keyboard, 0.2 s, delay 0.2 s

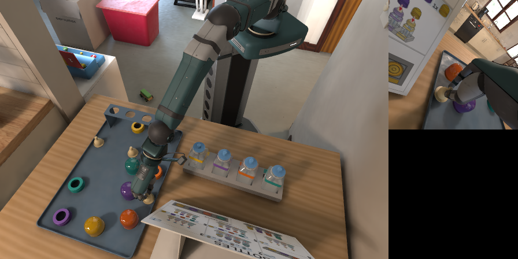R -146 756 298, -2 100 -3, -59 -3 -81, 0, tips 15 38 124, 16 58 125, 7 44 71. Base. Camera 812, 1 80 60, 100 -2 0

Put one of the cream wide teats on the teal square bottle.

> d19 r41 w3 q1 middle 0 0 -1
